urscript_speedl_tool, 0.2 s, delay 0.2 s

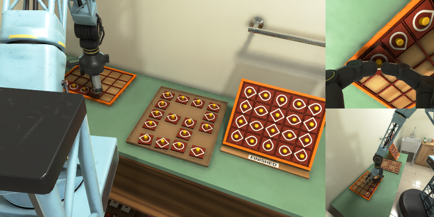R -253 730 989, -4 100 7, -38 -8 92, 6, tips 0 -17 158, 30 113 166, 0 12 160, -30 112 167. Camera 772, 2 64 77, 100 -4 0

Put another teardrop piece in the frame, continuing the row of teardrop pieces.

speedl(in_tool([0.000, 0.000, 0.000, 0.00, 0.00, 0.00]), a=5)
rq_move(255)
set_thumb([0.000, 0.000, 0.000])
set_index([0.000, 0.000, 0.000])
set_middle([0.000, 0.000, 0.000])
set_ring([0.000, 0.000, 0.000])
